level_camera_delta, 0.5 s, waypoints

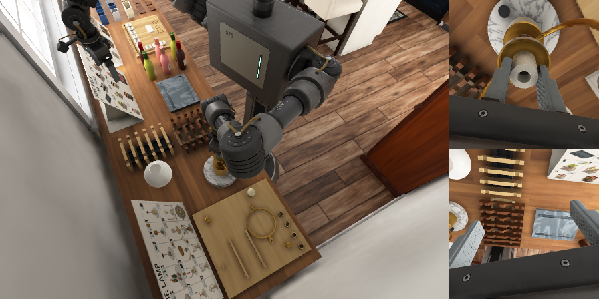R -426 614 675, 0 100 0, -72 0 69, 110. L -14 873 480, 0 100 0, -42 0 -91, 31. Base. Camera 1079, 0 87 49, 100 0 0

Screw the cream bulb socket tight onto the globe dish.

R500500500 L500500500500627499469
